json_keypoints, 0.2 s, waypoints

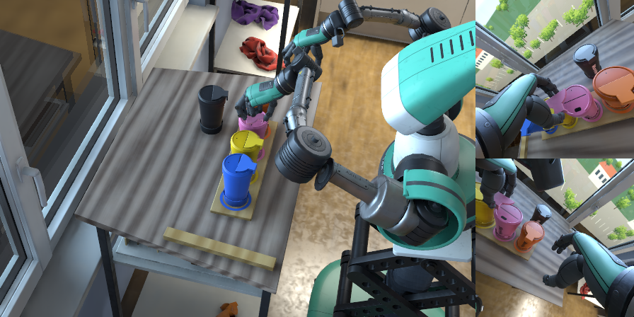R 404 -309 228, 0 0 -100, 100 0 0, 59, tips 15 10 125, 23 84 125, 6 84 125, -10 40 66, -22 39 59. L 496 -111 190, 5 2 -100, -99 -14 -6, 41, tips 15 -19 124, 24 -75 125, 6 -75 125, -10 -42 56, -22 -42 51. Base. Camera 312 1131 1333, 12 -68 -72, -97 -23 5
{"right": {"points": [403.6, -308.5, 348.3, 364.3, -308.7, 228.3, 443.2, -308.8, 228.4], "thumb": [15.0, 9.8, 124.7], "index": [23.3, 83.5, 125.0], "middle": [5.9, 83.8, 125.2], "ring": [-9.6, 39.8, 65.9], "little": [-21.5, 39.3, 59.2]}, "left": {"points": [489.3, -112.8, 310.3, 465.6, -115.0, 188.7, 526.0, -106.7, 192.1], "thumb": [14.9, -18.7, 124.1], "index": [23.8, -74.6, 125.5], "middle": [6.4, -74.9, 125.4], "ring": [-10.4, -42.1, 56.2], "little": [-22.0, -41.5, 50.8]}, "base": [0.0, 0.0, 0.000]}

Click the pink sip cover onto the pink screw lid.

{"right": {"points": [403.6, -307.5, 348.0, 364.1, -307.8, 228.0, 443.3, -308.0, 228.0], "thumb": [15.2, 10.6, 124.7], "index": [24.0, 83.1, 125.7], "middle": [6.6, 83.9, 125.5], "ring": [-9.6, 39.3, 64.7], "little": [-21.4, 39.3, 59.2]}, "left": {"points": [477.2, -139.8, 301.8, 460.4, -138.8, 180.7, 507.1, -138.3, 183.2], "thumb": [16.0, -32.3, 122.2], "index": [23.5, -67.1, 124.4], "middle": [6.2, -68.5, 123.9], "ring": [-9.6, -41.6, 56.7], "little": [-21.6, -41.5, 50.6]}, "base": [0.2, 0.1, 0.000]}
